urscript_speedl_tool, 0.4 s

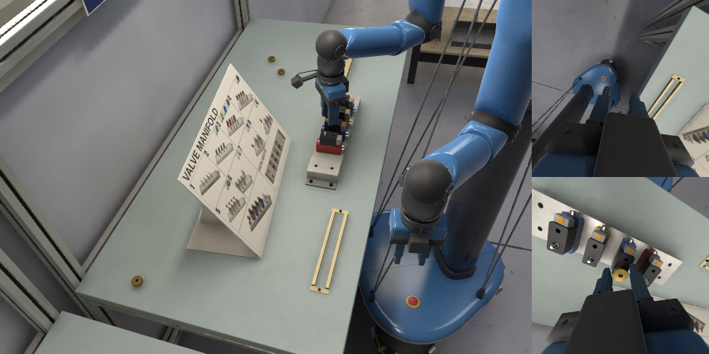R 104 840 992, 0 100 1, 30 1 -95, 33. L 217 813 513, 0 100 0, -99 0 13, 36. Base. Camera 953, -6 73 68, 100 9 0

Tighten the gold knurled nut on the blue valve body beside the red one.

speedl(in_tool([0.000, 0.000, 0.000, 0.00, 0.00, 0.00]), a=5) # right
rq_move(255) # right
speedl(in_tool([0.000, 0.000, 0.000, 0.00, 0.00, 0.00]), a=5) # left
rq_move(158) # left
set_base([0.000, 0.000, 0.000])
